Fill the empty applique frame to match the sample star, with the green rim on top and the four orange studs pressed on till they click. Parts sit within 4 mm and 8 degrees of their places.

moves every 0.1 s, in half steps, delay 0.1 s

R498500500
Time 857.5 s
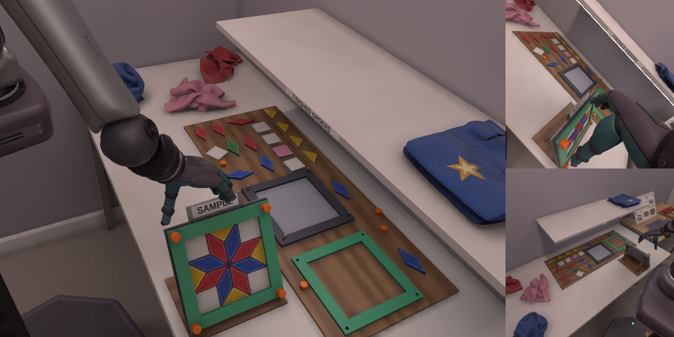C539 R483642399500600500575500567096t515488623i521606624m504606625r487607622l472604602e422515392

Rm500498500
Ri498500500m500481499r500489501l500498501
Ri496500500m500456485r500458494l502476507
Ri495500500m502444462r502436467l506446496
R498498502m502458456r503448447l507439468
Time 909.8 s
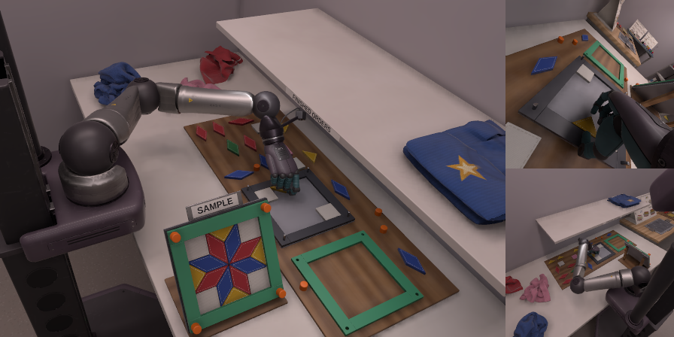C539 R537706483499600499547500412023t517521607i517572608m506544569r490542560l478540555e436663526

R498468502500498500500r500500502l501500502
R497456507500494500500t499499500i499501500r500500502
R491456518500484500500m500500501
R486466529500472500500r500500502l500500502e466484506
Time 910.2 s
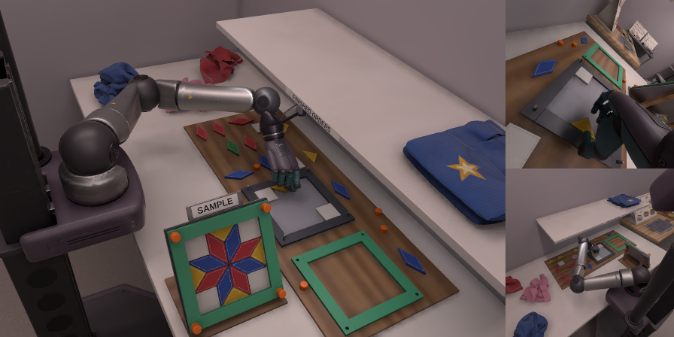C539 R537702484499600499548500412022t517521606i517573607m506544573r490542562l479540557e435661526

R482480539500462500500r500500502e454490505
R481490548500456500500e448492504
R480496552500454500500r500499501l500500501e446492503
R478498552502452500500r500499501e445494501
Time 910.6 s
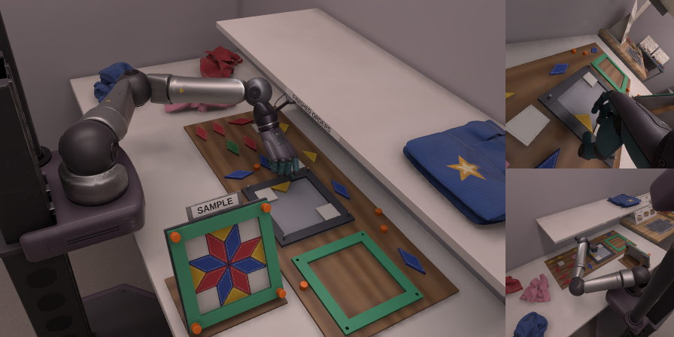C539 R534697490499600499564500423024t516520606i516573608m506544574r490542565l478540559e429658527

R478500552502452500500e447490501
R478500552502452500500r500499501e451486500
R480498552500452500500e451484500
R480498554500452500500
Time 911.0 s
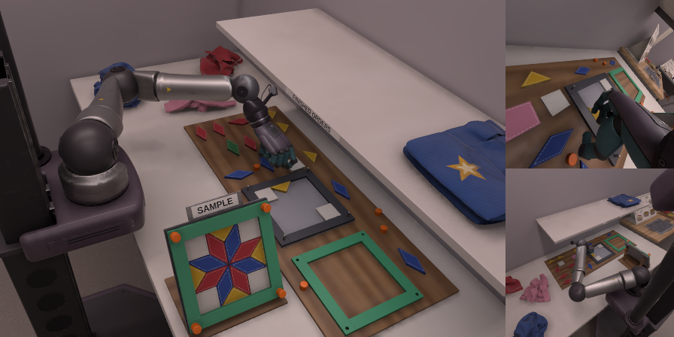C539 R531697500499600499583500444024t516520606i516573608m506544574r490540566l478540559e420656527

R478498552500452500500
R478498552502452500500
R478498552502452500500e467482497
R480498552502452500500e469488497
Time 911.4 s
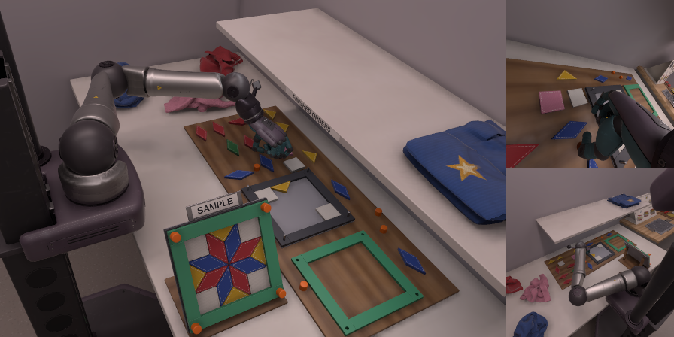C539 R527697510500600499596500473024t516520606i516573608m506544574r490540566l478540559e412651527

R478500554500452500500e473488496
R480498554500452500500e477484498
R478498552502452500500
R480498552502452500500
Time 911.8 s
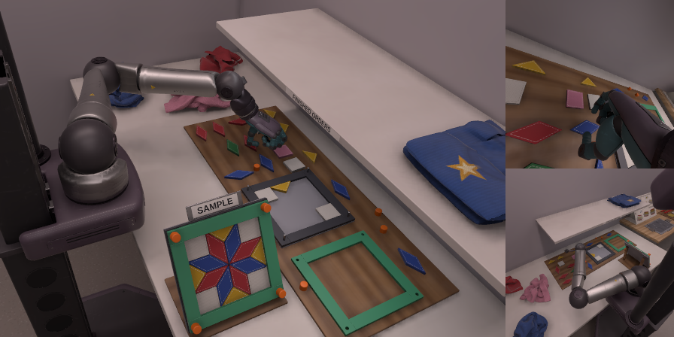C539 R524697519500600499600500498024t516520606i516573608m506544574r490540566l478540559e409650527

R478498552502452500500
R480500552500452500500e492486499
R478498552500452500500e496492501
R480498552500452500500e500494502
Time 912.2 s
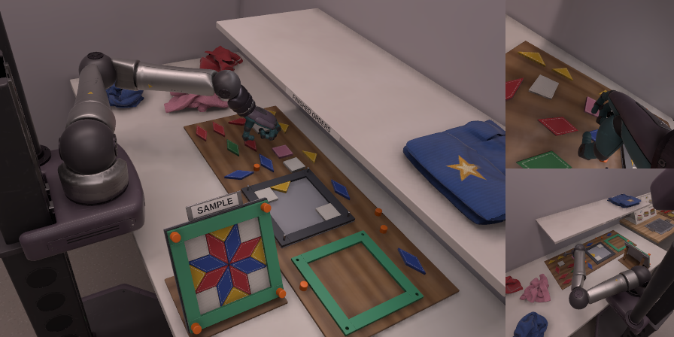C539 R520697529500600499595500530024t516520606i516573608m506544574r490540566l478540559e407646526

R478496552502452500500e504494501
R480496552502452500500e507494503
R478498552502452502500
R478500552500452502500
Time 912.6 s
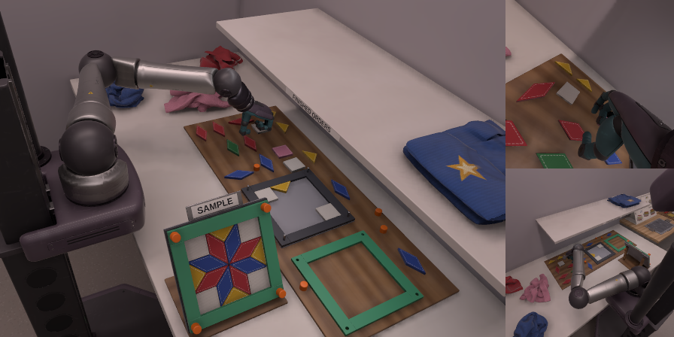C539 R516697539501600499583500556024t516520606i516573608m506544574r490540566l478540559e408645527

R478500554500452500500
R480498552502452500500e519496503
R480498552502452500500e519496503
R480498552502452502500e525498504
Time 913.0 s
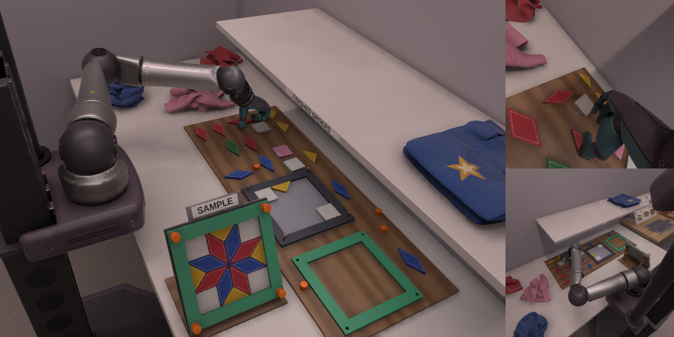C539 R513697548500600499564500577024t516520606i516573608m506544574r490540566l478540559e411644527

R478498552500452502500e523496502
R478498552500452500500e525498504
R478504552500454500500e523498502
R480506550502456500500e529504503
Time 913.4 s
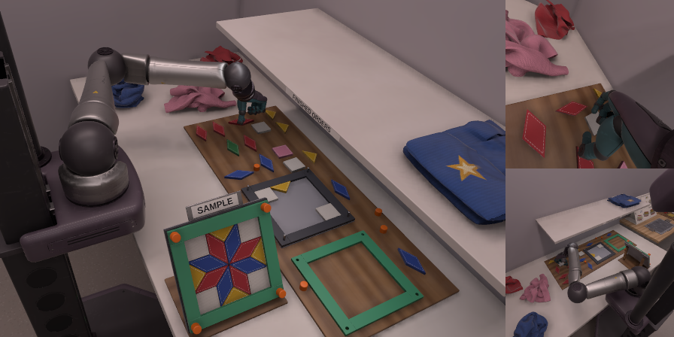C539 R509697558500600499539501592024t516520606i516573608m506544574r490540566l478540559e415643528

R482522541502462502500
R487526533502470500500
R491528520500480500500
R495520509
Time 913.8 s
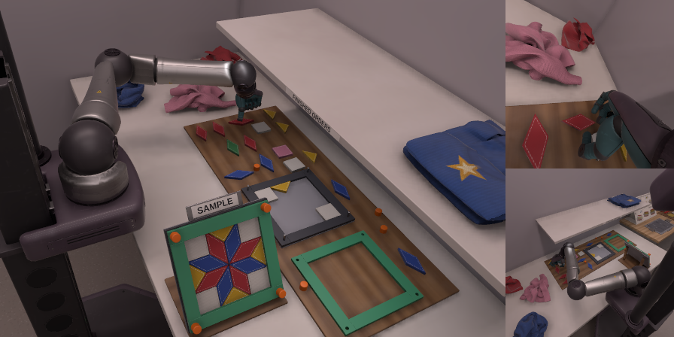C539 R507701565500600500519500598024t516520606i516573608m506544574r490540566l478540559e418645528

hold
R500502498
hold
hold
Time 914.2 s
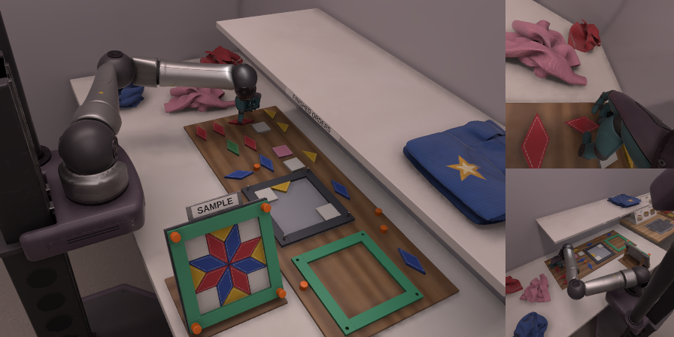C539 R506703566500600499516501599024t516520606i516573608m506544574r490540566l478540559e419645528

R500502498
R500506498
R499516496
R499524496502500500500
R499524496
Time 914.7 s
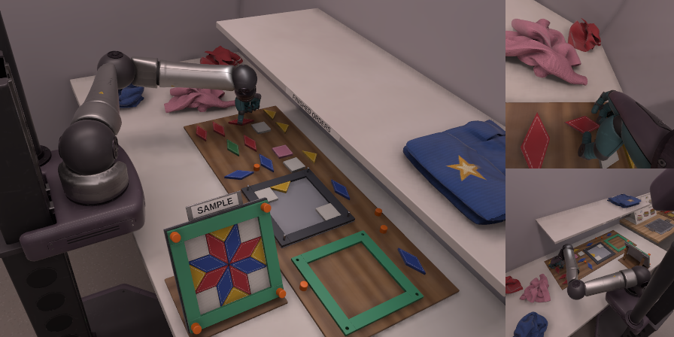C539 R506704566500600500516500599024t516520606i516573608m506544574r490540566l478540559e419646528

R500516498
R500506498
hold
hold
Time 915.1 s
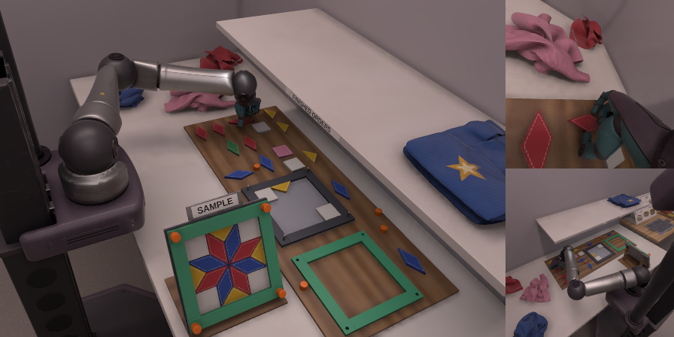C539 R507708566500600500516500599024t516520606i516573608m506544574r490540566l478540559e419647528

Rt501505500i501495500
hold
Ri501495500
Rt500502500i500495500
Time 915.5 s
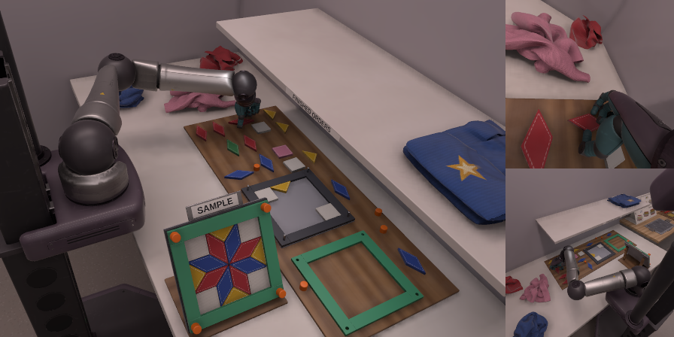C539 R507708566500600500516500599018t517524606i517569608m506544574r490540566l478540559e419647528

Rt500499500i500499500
Rt500501499i500497499m500500498r500501498l501500499
R500496498t500502498m500500497r500500497l501500497
R500490498t501505499i501495499m500500497
R499476494t500504499m500500497r500500497e498496500
R500456490500502500500i501495498m500500497r500500497l500500498e498486500
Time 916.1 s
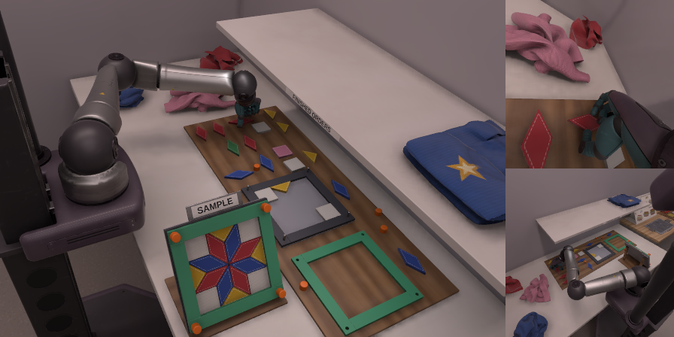C539 R507707566500600500516500599018t517524606i517569608m506544571r490540564l479540557e419647528

R508446472500508502500m500500497l500500498
R518446446500516502500m500500497r500500497l500500498
R527462417500524502500m500500497l500501498e500482500
R535478393500530500500e508494501
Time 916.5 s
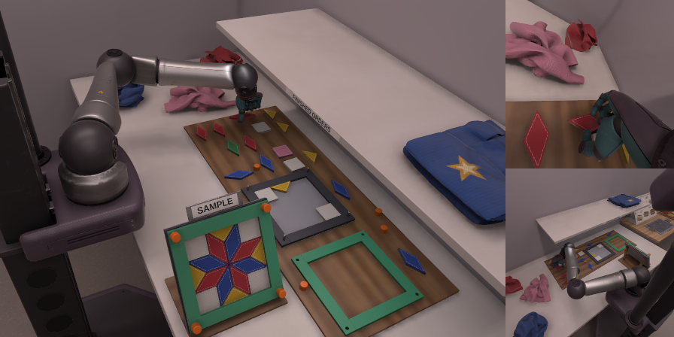C539 R508699560500600500521500598018t517524607i517568608m506544567r491540560l479540554e419642528

R539492378500536500500m500501498r499501498l500501498e512498500
R542496372500538502500e520494501
R541500370500538502500e527500502
R541496370500538502500r500502499e538496500
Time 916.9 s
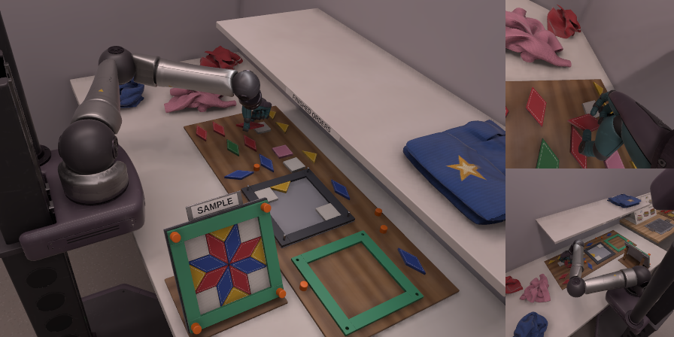C539 R515697540499600501541499591018t517524607i517568608m506545565r490541558l478541552e422642528

R541498370500538500500e544498499
R541500370500538502500e549500500
R541498370500538500500e556500497
R541498370500538500500e566500493
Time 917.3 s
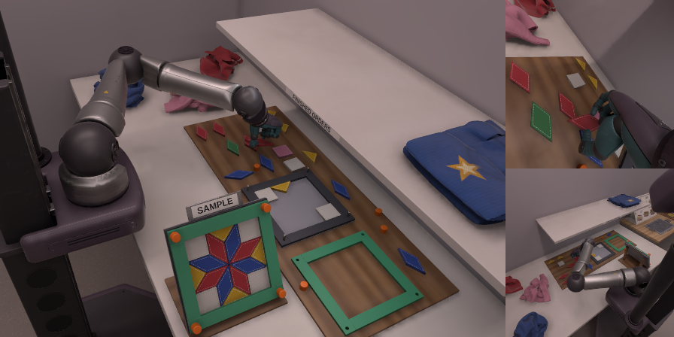C539 R522697518499600502561499580018t517524607i517568608m506545565r490542557l478541552e430641528

R541502370500538500500e569500491
R542498372500538502500e577500487
R542502372500538502500e579502485
R540506374500536500500e582508480
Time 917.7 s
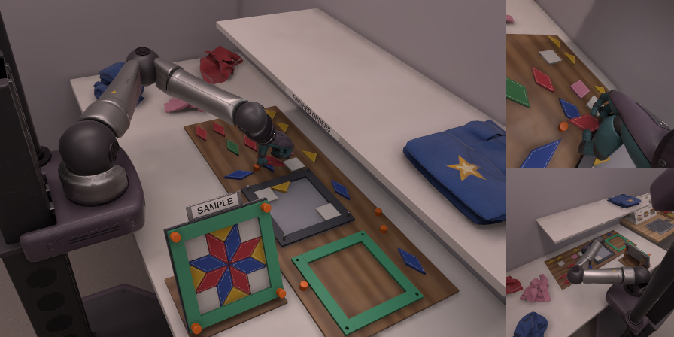C539 R530697497498600503577500564018t517524607i517568608m506545565r490542557l478541552e443641526

R536516387500532500500e576510479
R529526406500526500500e564518481
R520530434500520500500
R510524462
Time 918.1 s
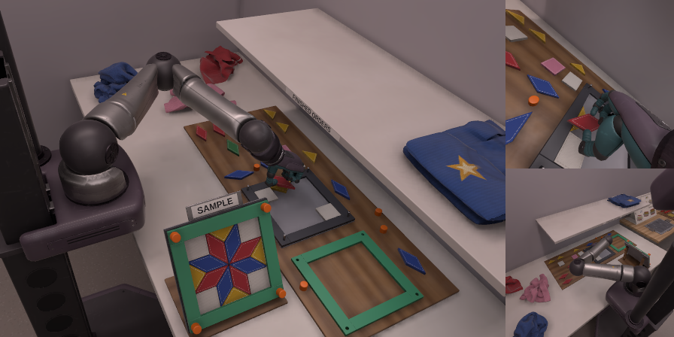C539 R536700478498600503587500549018t517524607i517568608m506545565r490542557l478541552e455644523

R503514483
R501506494
hold
hold
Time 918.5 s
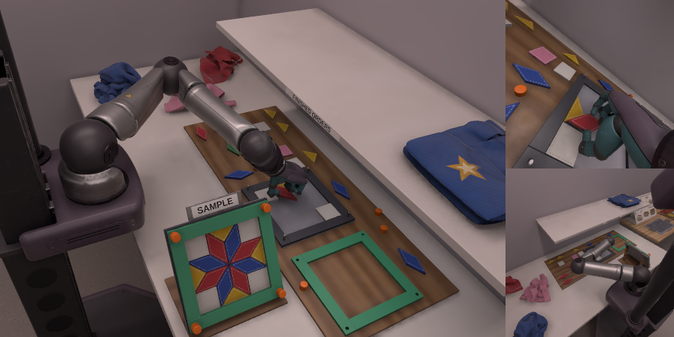C539 R537703475499600503589500546018t517524607i517568608m506545565r490542557l478541552e456645522

hold
R499500496
R501500496
R501500494502502500500
R503502493
R501504496
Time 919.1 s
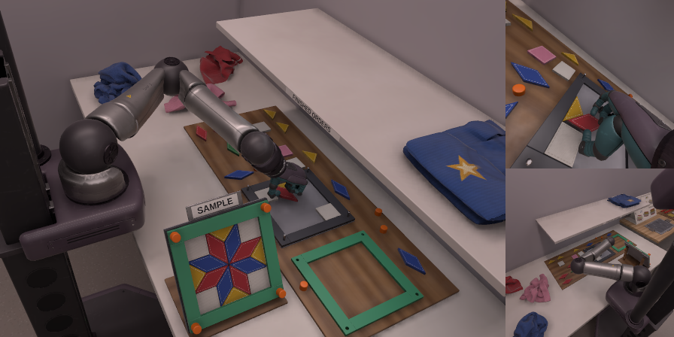C539 R537703475499600503589499545018t517524607i517568608m506545565r490542557l478541552e457645522

R499506496
R498508498
R496508501
R494508503
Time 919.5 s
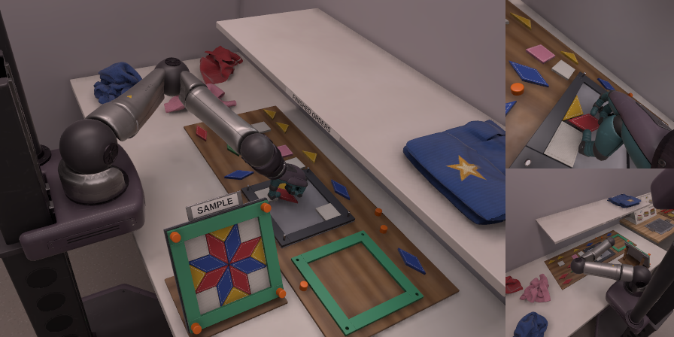C539 R537704475499600504589499545018t517524607i517568608m506545565r490542557l478541552e457645522

R493506505500498500500
R492504503
R494502503t500503499i501496499
Rt500501500i500499500
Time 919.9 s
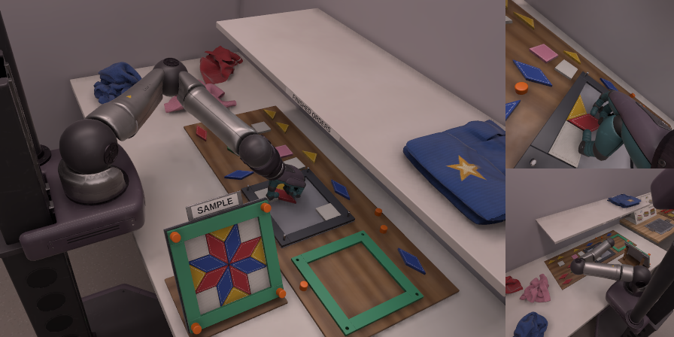C539 R536706476499600503589499546018t517524607i517568608m506545565r490542557l478541552e455646522

Rt500499500i500501500
Rt499496500i499503500
Ri500504500
Rt500498500m500499504r500498503l500499502
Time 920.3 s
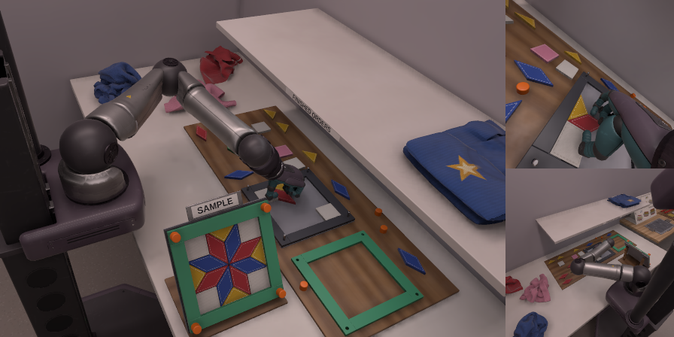C539 R536706476499600503589499546022t516521607i517571608m506545565r490542557l478541552e455646523

Ri499502499m500499506r500497504l501497503
R500494498t500501499i499501499m500499507r500498506l500499505
R500486498t500500499i499501499m500500505r500500505
R496470503500498500500i500501500m500500504l500500502
